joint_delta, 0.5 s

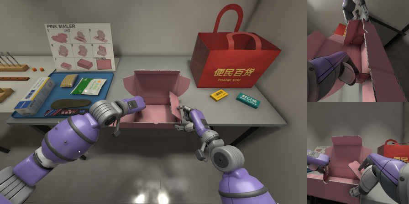R joints 11 14 -4 123 41 -25 4, 468 -108 833, 52 58 -63, 82 -13 56, 42, tips 15 8 125, 14 87 126, 6 44 74, -10 40 66. L joints 53 35 -42 110 28 -45 -27, 550 77 800, 60 9 -79, -35 92 -16, 0, tips 9 -42 123, 17 -51 126, 7 -45 62, -11 -43 56. Torso joints 388. Base. Head 0 49. Camera 176 -1 1265, 66 0 -75, 0 -100 0

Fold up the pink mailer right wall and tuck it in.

R574659449495587390471478t501508500i502491500m500500497r500500498 L503499493485509500495500t511467483i508535479m500500500r500500500 T499 B500500500
